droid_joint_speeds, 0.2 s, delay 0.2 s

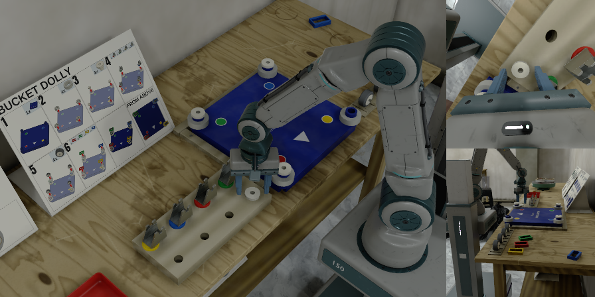R joints 62 10 -5 132 1 39 -114, 197 -322 55, 0 1 -100, 72 -69 -1, 56. Torso joints 453. Base. Camera 955 283 1200, -51 -47 -72, -69 73 1

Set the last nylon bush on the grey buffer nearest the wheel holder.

[0.00, 0.00, 0.00, 0.00, 0.00, 0.00, 0.00, 0.49, 0.000, 0.000, 0.000, 0.00]
